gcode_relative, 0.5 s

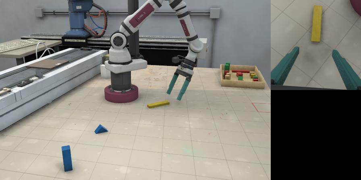R 196 180 789, -4 -45 -89, -100 9 0, 80. Camera 1166 -586 1258, -82 47 -34, 50 86 -2

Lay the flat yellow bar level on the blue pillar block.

G91 G1 X-1.5 Y-36.0 Z0.7
